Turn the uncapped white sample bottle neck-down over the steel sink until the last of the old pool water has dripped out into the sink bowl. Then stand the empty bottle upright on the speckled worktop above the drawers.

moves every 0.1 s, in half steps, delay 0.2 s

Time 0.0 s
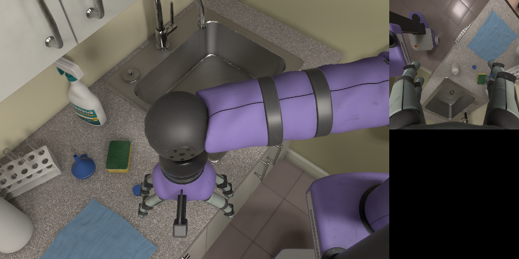C559 R492641302500600500400500501126t518426647i518574647m482574647r482426647e575577312

hold
Rt500506500i500494500m500494500r500506500
R500502503t500512500i500489500m500489500r500511500
R502510511500498503500t500511500i500489500m500489500r500511500
R503518521498496504500t500509499i500490499m500490499r500510499
R505528533495496507500t500506500i500489500m500489500r500511500
R506542546494496511500t500505500i500489500m500489500r500511500
R509552556488496513500t500505500i500488500m500488500r500512500
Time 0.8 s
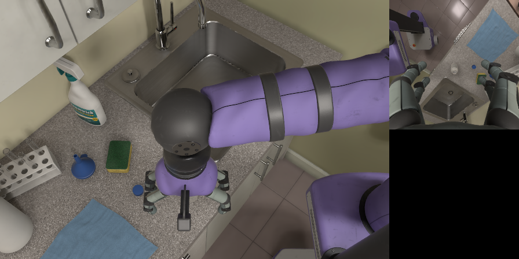C559 R493644306498600499400498499103t518440647i518559647m482559647r482441647e576577313

R512558564479500513500t500507500i500489500m500489500r500511500
R511562567472504511500t500508500i500496500m500496500r500504500
R514566567467508511500t500508500i500495500m500495500r500505500
R516568566461514508500t500509500
R517568565456518504500t500501500i500493500m500493500r500507500
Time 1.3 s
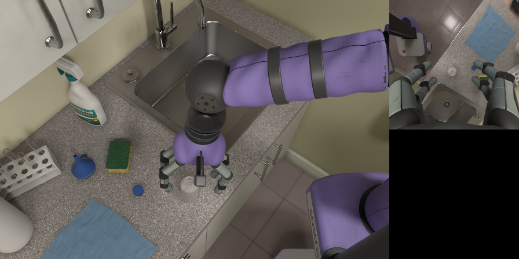C559 R495660321487597481401487501079t518451647i518545647m482545647r482455647e582574320

R517568565452522503500t500510499i500478497m500478497r500522497
R520570565449526503500t500501500i500500499m500500499r500500499
R522572561445530504500t500502500i500506500m500506500r500494500e463544588
R523572560442534506500i500511501m500511501r500489501e467554599
R522568555443536514500
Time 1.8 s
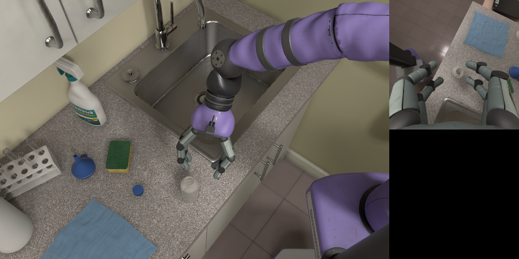C559 R500679338475580445404489527059t518459647i518534646m482534646r482466646e576580337

R521562551446536518500
R519552539456532517500
R515540529468528515500
R509524516481518512500
R505512509490510506500
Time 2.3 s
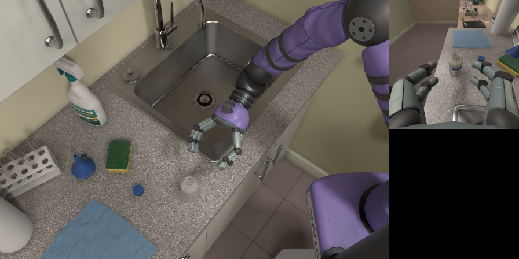C559 R504694351447542427419499559067t518459647i518541647m482541647r482459647e571596365

R501506501
hold
R500500500500500500500
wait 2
R499502499
R498506494499500501500
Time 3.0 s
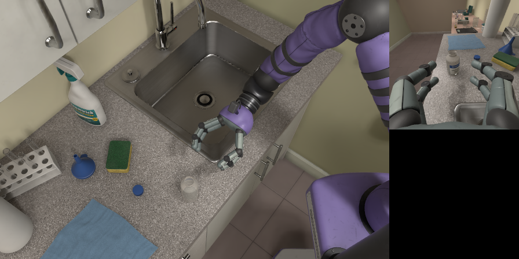C559 R505697353440534428423500564067t518459647i518541647m482541647r482459647e572602372

R490516485497500503500
R483530475494500505500
R475538466493500507500
R470540460493500507500e464546513
R467536457493500507500
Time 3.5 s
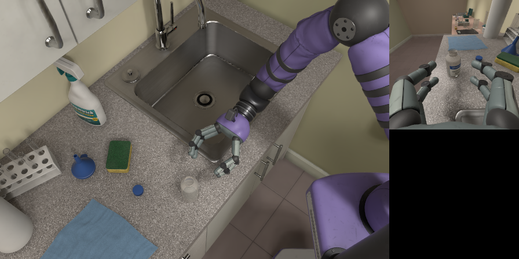C559 R502702349439530427423500564067t518459647i518541647m482541646r482459646e569606374

R469530458493500507500
R474520467494500505500
R480512475
R485508484499500501500
R493504493
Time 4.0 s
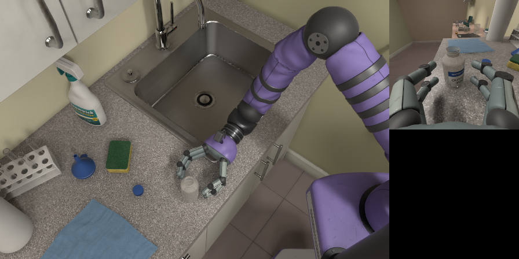C559 R494709339438522425423500564067t518459647i518541647m482541647r482459646e561617377

R497500497499500501500
hold
hold
Rt500501500i500499500m500499500r500501500
Rt500505500i500495500m500495500r500505500
hold
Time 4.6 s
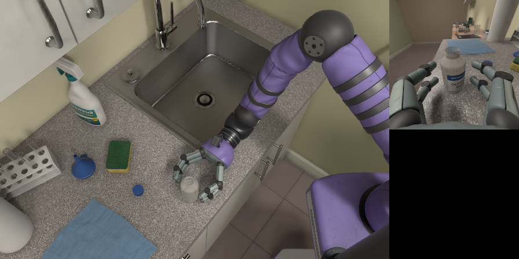C559 R493710337438520425423500564067t518459647i518541647m482541647r482459646e560619377

Rt500505500i500495500m500495500r500505500
Rt500505500i500495500m500495500r500505500
Rt500505500i500495500m500495500r500505500
Rt500505500i500495500m500495500r500505500
Rt500505500i500495500m500495500r500505500
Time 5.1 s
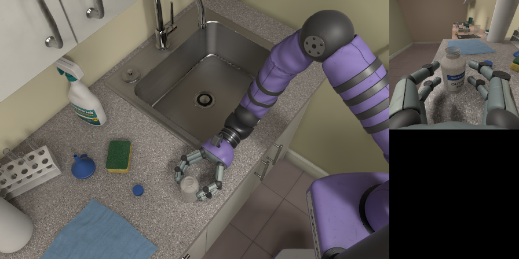C559 R493710337438521425423500564053t518466647i518535647m482535647r482465647e560619377

Rt500505500i500495500m500495500r500505500
Rt500505500i500495500m500495500r500505500
Rt500501500i500499500m500495500r500505500
Rt500502499i500497499m500497499r500503499
Rt500506498i500492498m500492498r500507498
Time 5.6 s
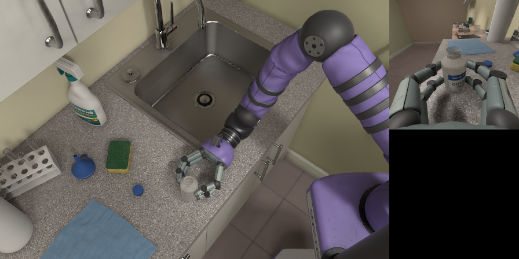C559 R493710337438521425423500564042t518472647i518530647m482529647r482471647e560619377

Rt500509498i500488497m500489497r500510497
Ri500489498
Rt500507498
hold
hold
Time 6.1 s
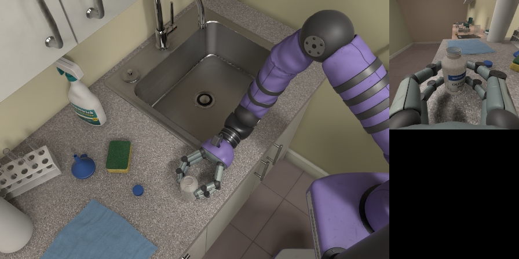C559 R493710337438521425423500564040t518473647i518529646m482528646r482472646e560619377

R500498500
R500492500
R501476501
R502460506
R503442519500504500500
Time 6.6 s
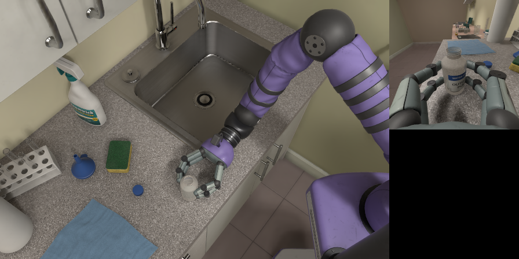C559 R493709337438521425423500564040t518473646i518529647m482528646r482472646e560619377

R505430533500506500500
R511430555500510500500e536448484
R514438576500514500500
R516454590500520500500
R520466598497526500500
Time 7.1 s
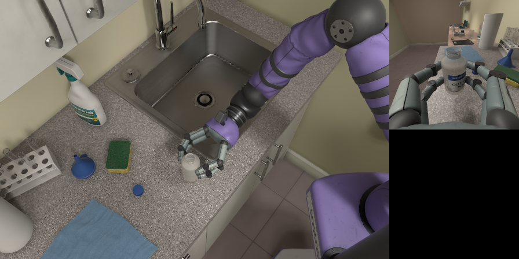C559 R494693347433521429427500569040t518473646i518529647m482528646r482472646e567606373

R524478599492532497500
R525484601489536494500
R525492601482540492500
R527496599475542490500e529500515
R528500598467542489500e525504516
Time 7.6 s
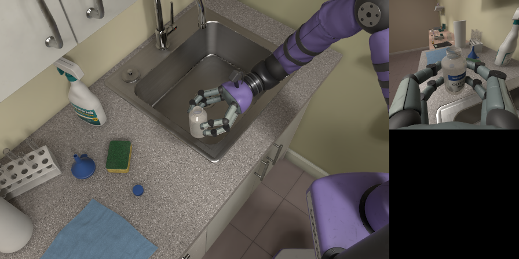C559 R499685375416520449450508586040t518473646i518529647m482528646r482472646e579600376

R528502598462542491500e526508520
R530506597458538492500e525516526
R529510590458530495500e521522527
R521510572459520496500
R518510554462514496500
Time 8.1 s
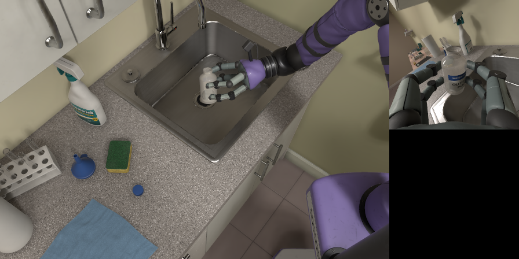C559 R507686402404516477485542590040t518473646i518529647m482528646r482472646e587602382

R511506530473508497500
R505504514486504499500
R501500504494502500500
hold
hold
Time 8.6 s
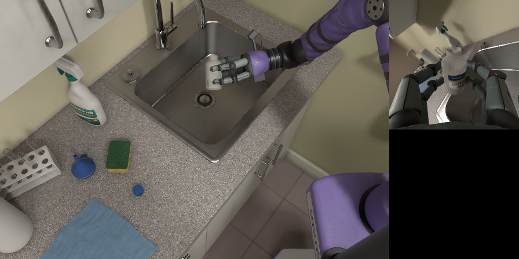C559 R510688413403514482495564577040t518473646i518529647m482528646r482472646e590608387

hold
R500500500494500500500
R500500500483502499500
R500500500462504496500
R500500500442506495500
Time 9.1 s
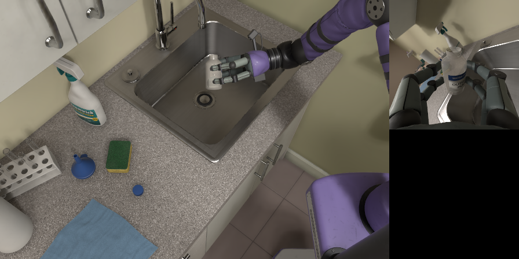C559 R510688413403513482495566575040t518473646i518529647m482528646r482472646e590608387

R500500500431508494500
R500500500428508494500
R500500497427506496500
R501500499425504494500e501514510
R500500500425504494500
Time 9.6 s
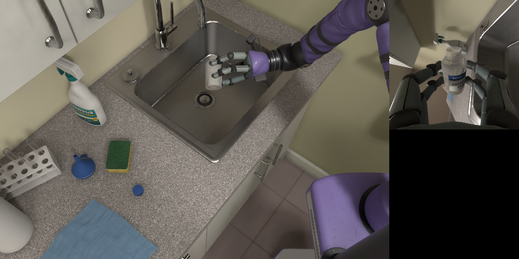C559 R510688413402508482503597526040t518473646i518529647m482528646r482472646e592610389

R499500499425504494500
R500500500425502494500
R500500500425500494500
R500500500425500494500
R501500499428498494500e501512507
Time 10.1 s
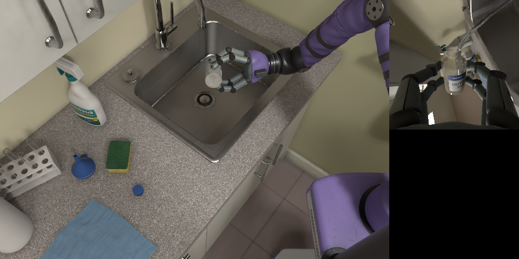C559 R510688413402501482509590456040t518473646i518529647m482528646r482472646e593614392

R501500499428498494500
R500500500425496494500
R500500500428496494500
R500500500434496495500
R500500500445496495500
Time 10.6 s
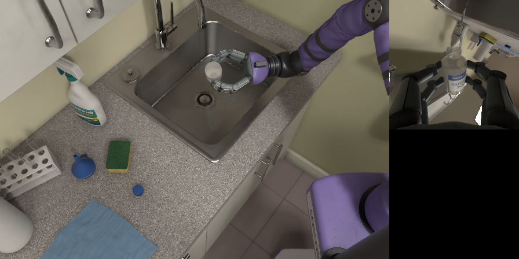C559 R510688413402493481514540409040t518473646i518529647m482528646r482472646e595618395

R500500500459496496500
R500498500475496498500
R500498500489498499500
hold
R501500499
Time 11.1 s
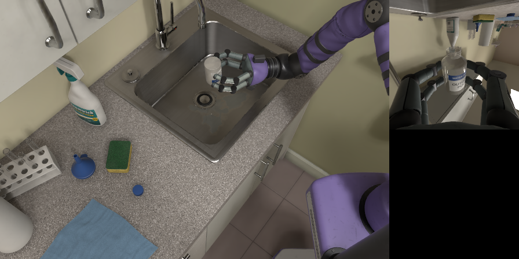C559 R510688413402490481519501402040t518473646i518529647m482528646r482472646e597620397

R501500499500500500500
hold
hold
hold
hold
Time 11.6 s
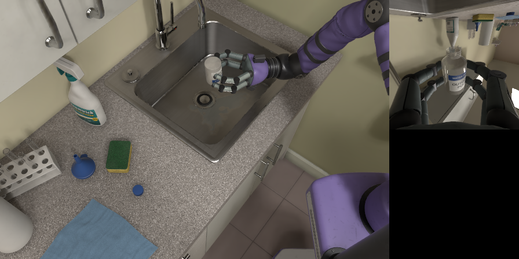C559 R510688413402490481519500402040t518473646i518529647m482528646r482472646e597620397

hold
hold
hold
hold
hold
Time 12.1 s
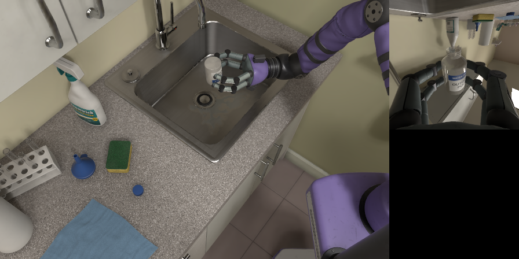C559 R510688413402490481519500402040t518473646i518529647m482528646r482472646e597620397

hold
hold
hold
hold
hold
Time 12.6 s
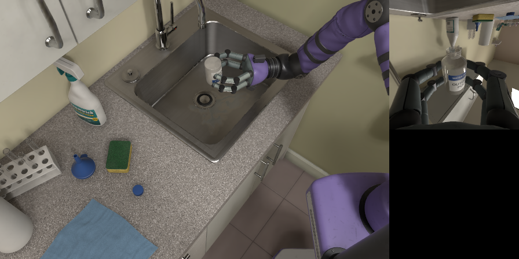C559 R510688413402490481519500402040t518473646i518529647m482528646r482472646e597620397

hold
hold
hold
hold
hold
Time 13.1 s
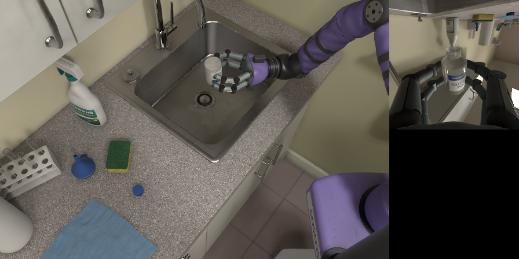C559 R510688413402490481519500402040t518473646i518529647m482528646r482472646e597620397

hold
hold
R500500500503500500500e493498498
R500500500508502501500
R499498499524502503500
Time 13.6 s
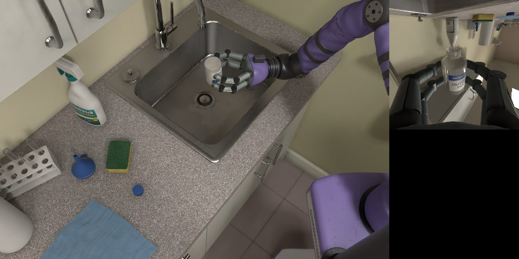C559 R510688413402490481519501402040t518473646i518529647m482528646r482472646e597620397

R499498499541504504500
R500498500561506505500
R500498500578506506500
R501498499586504507500e488482487
R500498497589502507500
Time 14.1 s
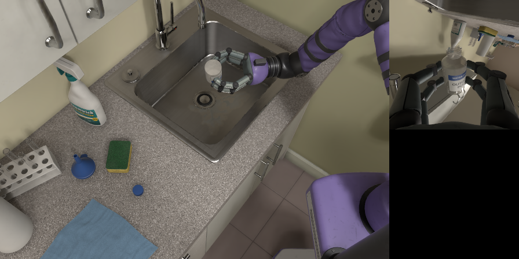C559 R510688413402493482514538409040t518473646i518529647m482528646r482472646e596619396

R495496491592502507500
R491498481592500507500
R484496464591494510500
R478494448591488510500e472474474
R470494430591480513500
